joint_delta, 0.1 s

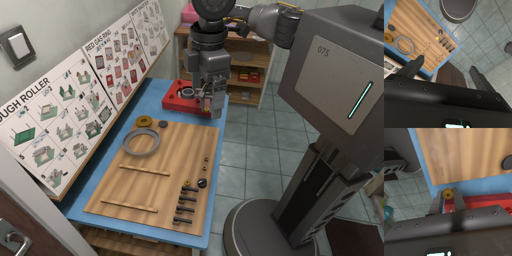R joints 90 74 -119 138 -69 -21 -92, 286 -412 135, 0 0 -100, 89 -46 0, 24. L joints 143 -9 -118 89 -52 53 -167, 455 -47 486, 0 0 -100, 0 100 0, 110. Torso joints 855. Base. Camera 621 331 779, -24 -69 -69, -94 33 0

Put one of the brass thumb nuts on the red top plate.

R496612505488497504364477 L500500499500500500499500 B500500500
